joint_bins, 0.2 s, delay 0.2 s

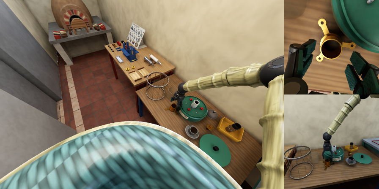R joints 105 -7 34 87 -60 -36 95, 701 132 822, 0 0 -100, -42 -91 0, 72. Torso joints 780. Base. Camera 106 49 1621, 46 40 -80, 66 -75 0

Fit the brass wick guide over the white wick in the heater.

121 127 126 123 124 130 129 164 128 128 128 128
